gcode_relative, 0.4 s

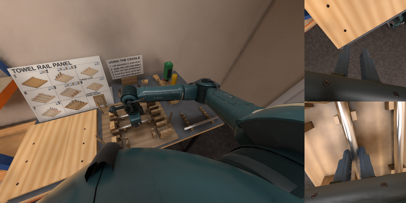R 394 -41 48, 1 -1 -100, 100 0 1, 15. L 288 418 166, -1 1 -100, -71 -70 0, 20. Base. Head -20 48. Camera 103 -27 527, 63 -23 -74, -34 -94 0

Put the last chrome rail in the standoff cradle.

T1 G91 G1 X0.0 Y0.0 Z0.0 A-0.1 B-0.1 C0.1 S32.8
